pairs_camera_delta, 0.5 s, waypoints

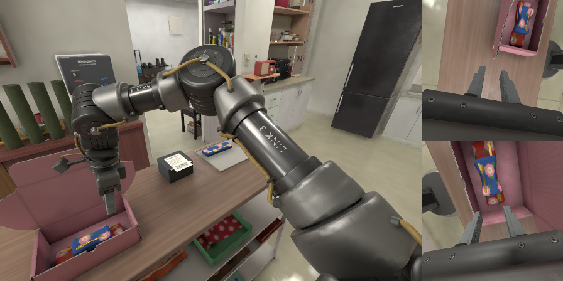R -279 172 514, -11 91 40, -59 -38 71, 41. L -552 155 410, 32 70 64, 59 38 -72, 28. Base. Head -38 28. Camera 1394, 0 -88 -47

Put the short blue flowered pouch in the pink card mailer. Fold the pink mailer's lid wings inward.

R: position x=+76 y=-81 z=+37 rotation rx=-7.7 ry=-4.6 rz=+8.7 grip=-13 | L: position x=+0 y=+0 z=-1 | base forward=+0 left=+0 turn_left=+0.0
